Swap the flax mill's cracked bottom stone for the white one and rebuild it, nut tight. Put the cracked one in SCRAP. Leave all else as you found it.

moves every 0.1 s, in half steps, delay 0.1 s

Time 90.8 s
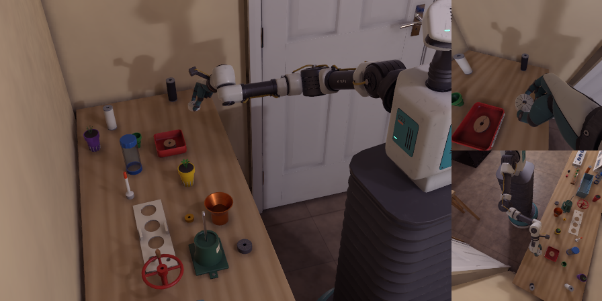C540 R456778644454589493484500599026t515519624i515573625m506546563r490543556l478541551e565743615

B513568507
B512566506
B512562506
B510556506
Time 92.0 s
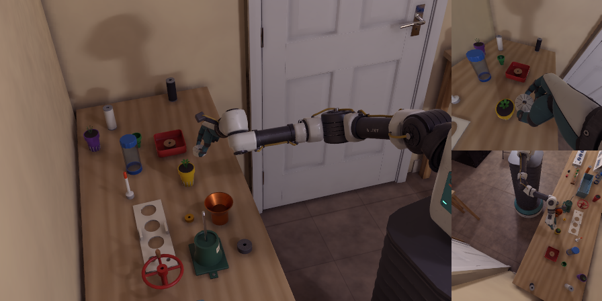C540 R463779587455589491481500598026t515519624i515573625m506546563r490543556l478541551e572743564

hold
hold
hold
hold
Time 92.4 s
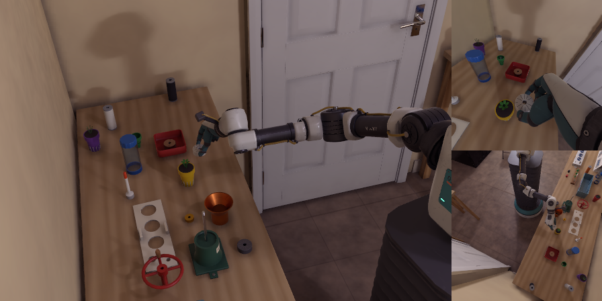C540 R463778587454589491481500598026t515519624i515573625m506546563r490543556l478541551e572743565

hold
R491474498500498500500
R479450492500496500500
R473426470500492500500
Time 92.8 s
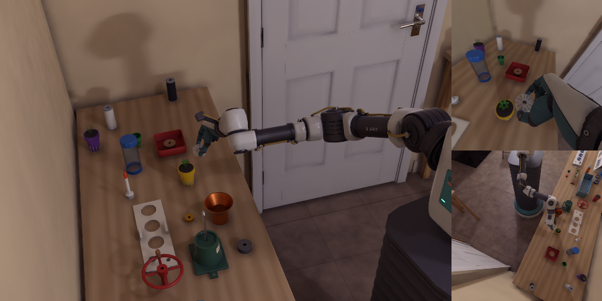C540 R462776587455589490480500598026t515519624i515573625m506546563r490543556l478541551e570742563

R474422445500488500500
R481424423502484501500
R490436410500484500500
R499448402500484500500
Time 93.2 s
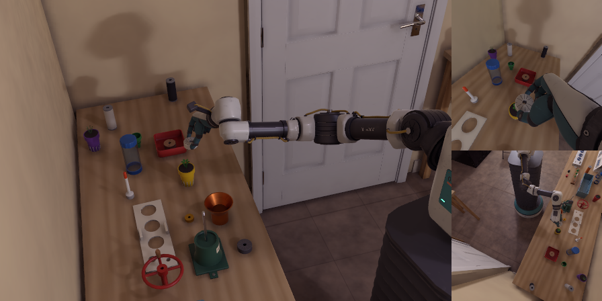C540 R457762575455589487471500596026t515519624i515573625m506546563r490543556l478541551e564743558

R503456397500482500500
R508466393500480500500
R512470391500480500500
R516476392500480500500
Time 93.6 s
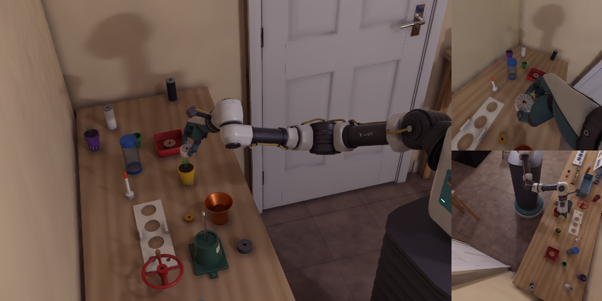C540 R457754557457589482461500592026t515519624i515573625m506546563r490543556l478541551e561747552

R518480393500480500500
R519486394500480500500
R522490391500480500500
R525494391498482499500
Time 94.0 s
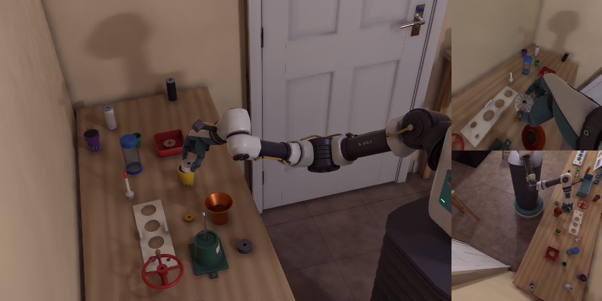C540 R461751532461589476447499585026t515519624i515573625m506546563r490543556l478541551e558756537

R526500392498482499500
R531508393500484500500
R535516401500486500500
R536524422500490500500
